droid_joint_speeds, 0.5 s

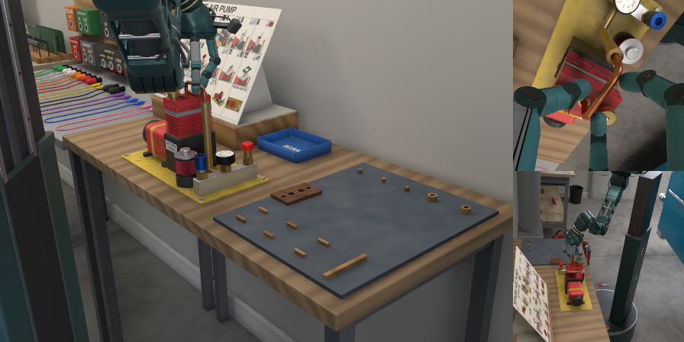R joints -94 42 89 -30 -106 -141, 88 508 201, -5 -5 -100, -77 -64 7, 39, tips 0 -18 152, 28 16 153, -28 16 153. Torso joints 713. Base. Camera 253 -648 468, -3 93 -38, 100 2 -3

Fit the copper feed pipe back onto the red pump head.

[-0.04, 0.03, 0.09, -0.09, -0.07, -0.04, 0.73, 0.000, 0.000, 0.000, 0.000, 0.000, 0.000, 0.000, 0.000, 0.000, 0.000, 0.000, 0.000, 0.000]
